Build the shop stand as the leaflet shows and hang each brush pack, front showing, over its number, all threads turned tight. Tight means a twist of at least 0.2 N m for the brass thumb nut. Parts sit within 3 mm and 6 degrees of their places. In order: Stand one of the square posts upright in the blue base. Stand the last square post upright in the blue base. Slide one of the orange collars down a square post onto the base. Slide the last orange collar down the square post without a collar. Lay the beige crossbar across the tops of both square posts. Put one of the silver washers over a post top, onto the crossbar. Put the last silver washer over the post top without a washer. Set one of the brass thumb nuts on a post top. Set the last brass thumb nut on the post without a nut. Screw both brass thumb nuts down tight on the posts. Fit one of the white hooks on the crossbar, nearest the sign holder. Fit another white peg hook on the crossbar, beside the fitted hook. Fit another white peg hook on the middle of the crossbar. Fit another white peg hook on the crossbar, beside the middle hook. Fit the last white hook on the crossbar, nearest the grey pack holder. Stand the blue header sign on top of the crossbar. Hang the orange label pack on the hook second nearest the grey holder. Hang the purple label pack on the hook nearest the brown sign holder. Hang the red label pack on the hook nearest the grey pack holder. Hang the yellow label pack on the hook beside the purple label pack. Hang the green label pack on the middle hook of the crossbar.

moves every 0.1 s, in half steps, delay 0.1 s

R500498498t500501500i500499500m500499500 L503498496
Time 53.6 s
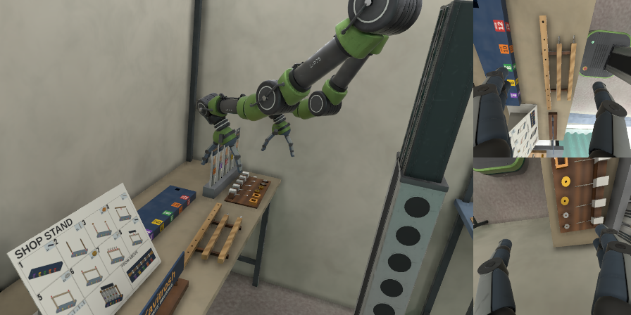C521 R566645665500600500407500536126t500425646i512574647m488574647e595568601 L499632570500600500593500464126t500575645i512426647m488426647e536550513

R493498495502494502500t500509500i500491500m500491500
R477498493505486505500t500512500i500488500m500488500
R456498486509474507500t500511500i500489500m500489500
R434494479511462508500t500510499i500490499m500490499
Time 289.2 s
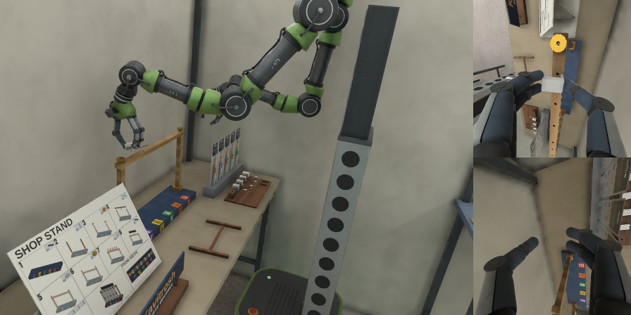C521 R477616679476594522587531463043t500470645i512530646m488529647e591581652 L418608540525596485411529535028t500524646i512479647m488478646e506565546

L499528496
hold
hold
L504498503500500500500
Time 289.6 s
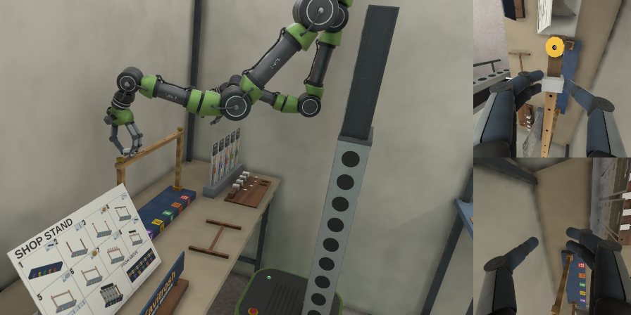C521 R477616679476594522587531463043t500470645i512530646m488529647e591581652 L418612539525596488409528531028t500524646i512479647m488478646e505564545

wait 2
L506498503506498503500
L507500505509496505500
L507502505
L507506505
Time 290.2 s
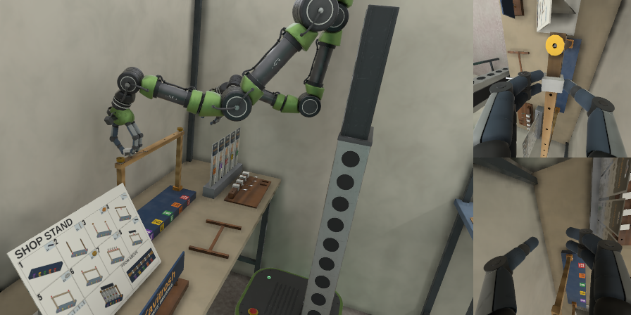C521 R477616679476594522587531463043t500470645i512530646m488529647e591581652 L418612539524596490409526531028t500524646i512479647m488478646e506565545

L506504503502500502500
L506506503
L506504499503500508500t500491497i500507498
L510504497506500515500
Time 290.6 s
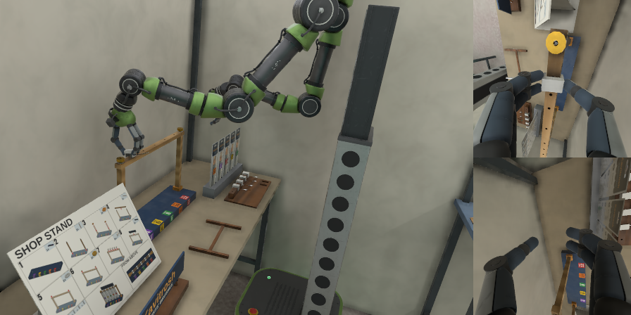C521 R477616679476594522587531463043t500470645i512530646m488529647e591581652 L419614540523597493408524531028t500524646i512479647m488478646e508566544

L515504496509500525500
L515502496510500532500
L512506498508500527500
L506512499506500517500
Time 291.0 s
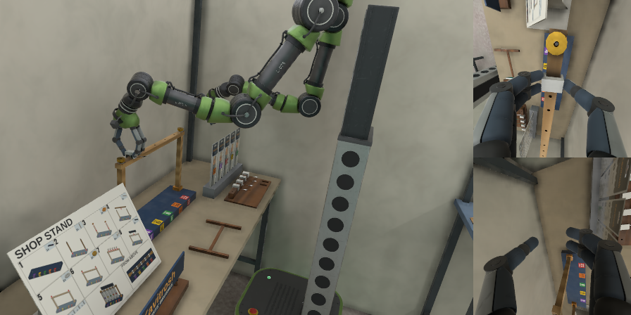C521 R477616679476594522587531463043t500470645i512530646m488529647e591581652 L420615539511599497406512531028t500523645i512479647m488478646e515571544

L502518502
L500522502
hold
hold
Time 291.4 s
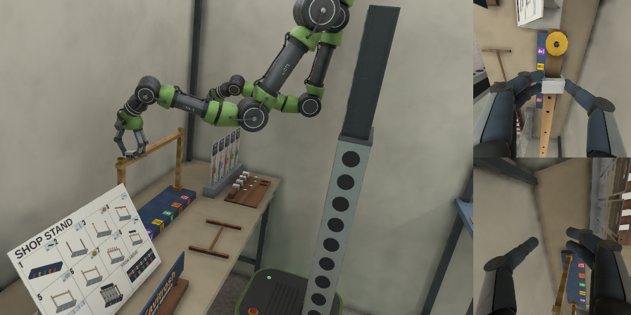C521 R477616679476594522587532463043t500470645i512530646m488529647e591581652 L420616539503600499405503532028t500524645i512479646m488479646e519572544

hold
hold
hold
hold
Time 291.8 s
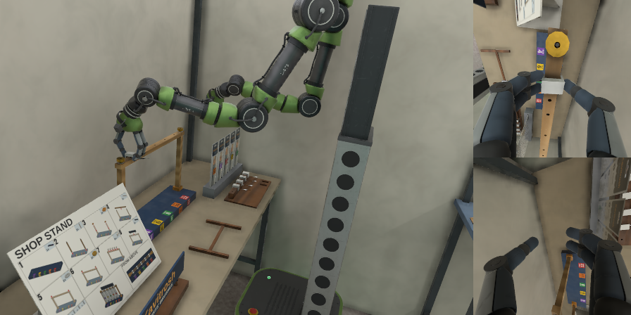C521 R477616679476594522587531463043t500470645i512530646m488529647e591581652 L420617539503600499405504532028t500523645i512478646m488478646e520573544

Lt500493499
Lt500497499i500503499m500503499
Lt500501500i500499500m500499500
L504498501t500502500i500498500m500498500
L504482501t500503500i500497500m500497500
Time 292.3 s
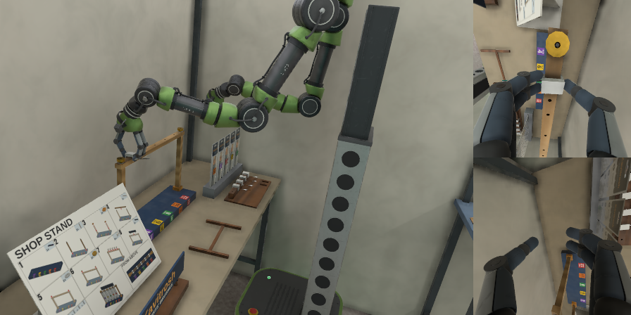C521 R477616679476594522587531463043t500470645i512530646m488529647e591581652 L420617539504600499405504532031t500524645i512477647m488477647e520573544

L504462503t500504500i500496500m500496500
L503452510495506503500t500505500i500494500m500495500
L507456521491512505500
L513468536483522510500
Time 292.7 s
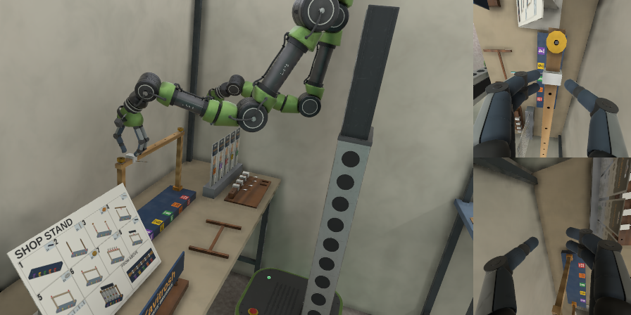C521 R477616679476594522587531463043t500470645i512530646m488529647e591581652 L420612540503600498406503533040t500529645i512473647m488472647e519573544

L517480549478530513500
L522488564472540516500
L524490574467548520500
L527490580463552521500
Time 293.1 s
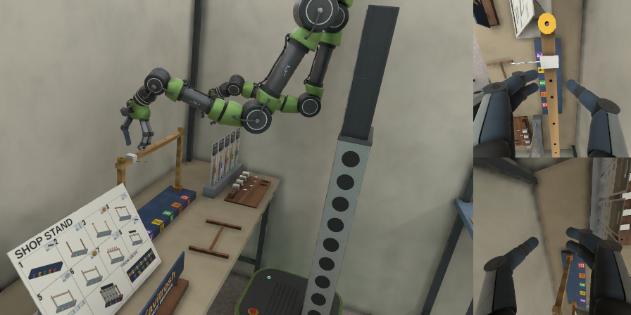C521 R477616679476594522587531463043t500470645i512530646m488529647e591581652 L422609548493599485413502550043t500530645i512470647m488471647e524575547

L529490583462552523500
L529490585462552523500
L531488583462552523500
L531488583462552523500
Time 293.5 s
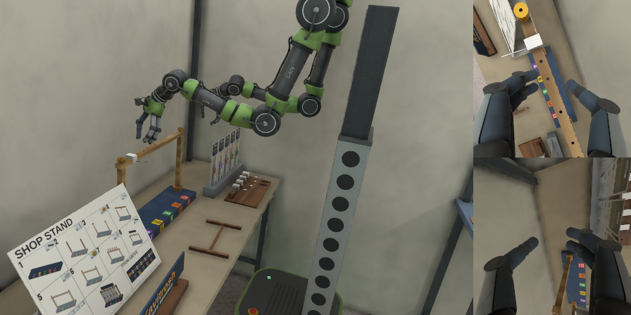C521 R477616679476594522587531463043t500470645i512530646m488529647e591581652 L426607562473591468432506573043t500530645i512470647m488471647e534578552

L531488581463552521500
L531488579463552521500
L534488577462552523500
L534488575462552523500
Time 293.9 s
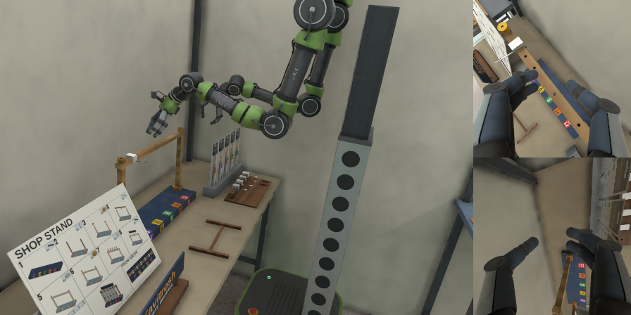C521 R477616679476594522587531463043t500470645i512530646m488529647e591581652 L430605576451578461456517588043t500530645i512470647m488471647e543580554

L534488575461552523500
L534488573461552523500
L535488571461552523500
L535490567461552523500
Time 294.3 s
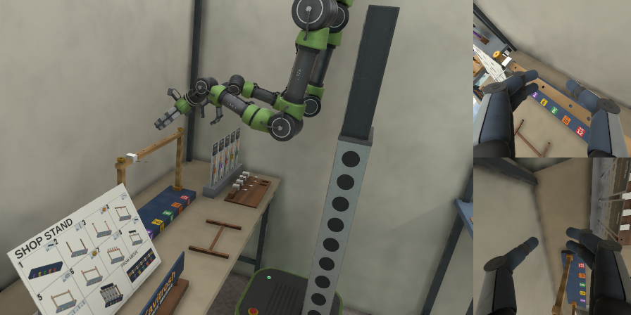C521 R477616679476594522587531463043t500470645i512530646m488529647e591581652 L435602589429560463481534592043t500530645i512470647m488471647e551581552

L535488565461550523500
L536490563459550523500
L536490563459550523500
L534492561459550523500
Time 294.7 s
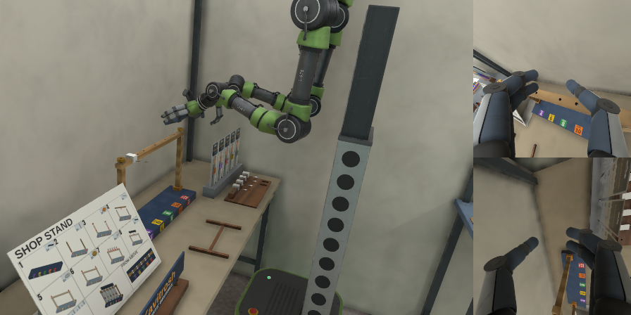C521 R477616679476594522587531463043t500470645i512530646m488529647e591581652 L441600600413542475502555584043t500530645i512470647m488471647e557582550

L534494559459548523500
L534496557457548522500
L535496555457548522500
L535498553457548522500
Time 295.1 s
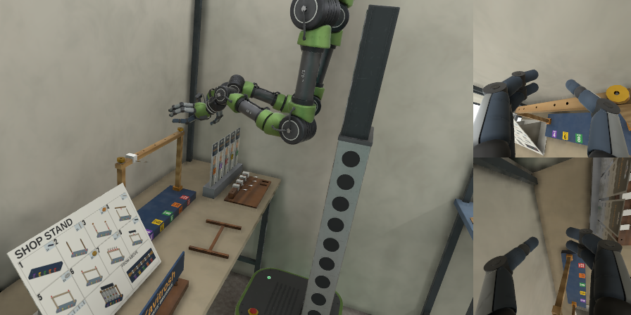C521 R477616679476594522587531463043t500470645i512530646m488529647e591581652 L446599611403525493515575564043t500530645i512470647m488471647e561582547

L535500551457548522500
L536502549456546524500
L534502545459544523500
L524502532472530516500
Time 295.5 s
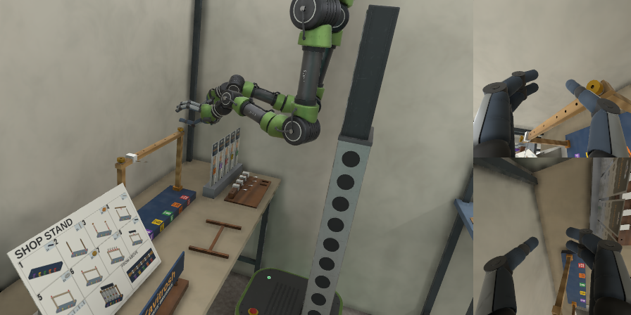C521 R477616679476594522587531463043t500470645i512530646m488529647e591581652 L452599621402513516518591538043t500530645i512470647m488471647e563581544

L514500516485516508500
L505500505
hold
hold
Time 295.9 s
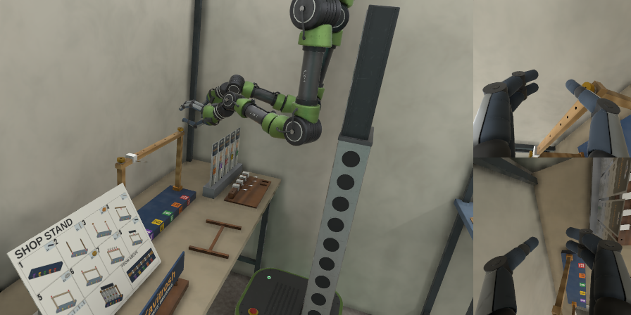C521 R477616679476594522587531463043t500470645i512530646m488529647e591581652 L454599624403510524516595527043t500530645i512470647m488471647e564581543

L512502514484516510500
L522504527469530518500
L531508537458540525500
L533508537456544526500
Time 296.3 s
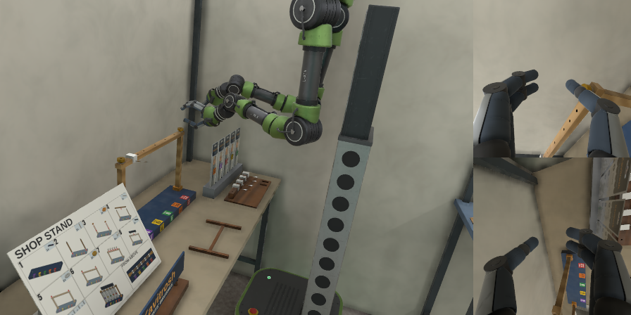C521 R477616679476594522587531463043t500470645i512530646m488529647e591581652 L456600627406507533512598515043t500530645i512470647m488471647e565581542

L536510535456544528500
L536510533454544528500
L536512531454542528500
L535514527454542528500
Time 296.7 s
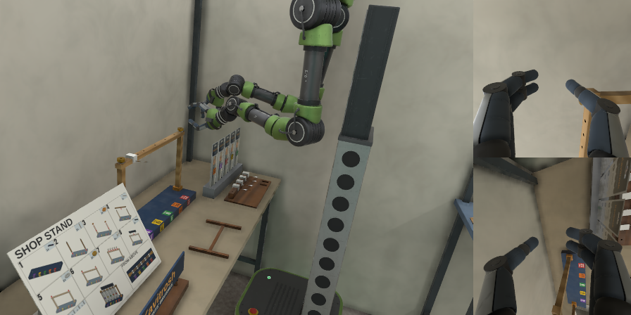C521 R477616679476594522587531463043t500470645i512530646m488529647e591581652 L462601634417504555496599487043t500530645i512470647m488471647e566581541

L537518525454542528500
L537520521454542528500
L542522520452542528500
L542522518452542526500
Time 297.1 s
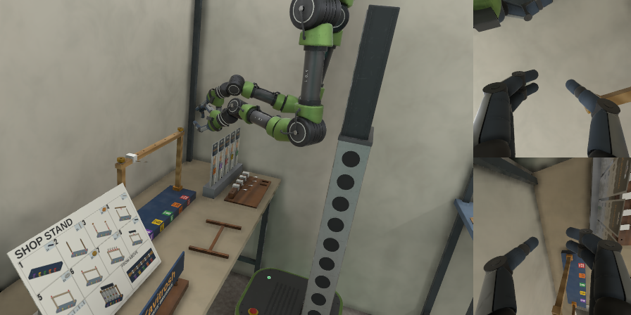C521 R477616679476594522587531463043t500470645i512530646m488529647e591581652 L468605639432509572474590464043t500530645i512470647m488471647e567581539

L546524516452542526500
L548524515452542526500
L551526513452542526500
L553526511452542524500
